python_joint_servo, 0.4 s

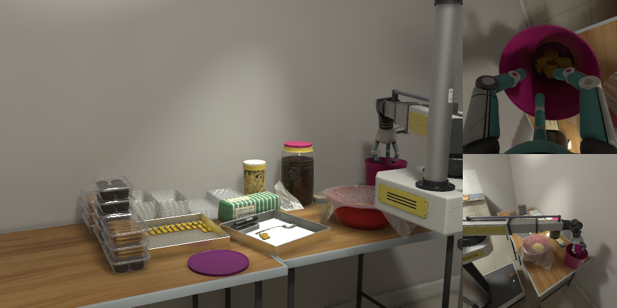R joints 27 158 156 -8 -75 -157, 764 -402 180, 18 -24 -96, -63 72 -29, 51, tips 0 -34 146, 29 17 147, -29 17 147. Torso joints 656. Camera -907 1098 614, 90 -40 -19, -41 -91 -1
arm.servo_j([0.474, 0.158, 0.156, -0.134, -1.303, -2.739])
arm.gripper.move(0.051)
arm.move_thumb(0.000, -0.034, 0.146)
arm.move_index(0.029, 0.017, 0.147)
arm.move_middle(-0.029, 0.017, 0.147)
torso.move(0.656)

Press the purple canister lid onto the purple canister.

arm.servo_j([0.489, 0.123, 0.120, -0.082, -0.992, -2.752])
arm.gripper.move(0.052)
arm.move_thumb(0.000, -0.034, 0.147)
arm.move_middle(-0.028, 0.017, 0.147)
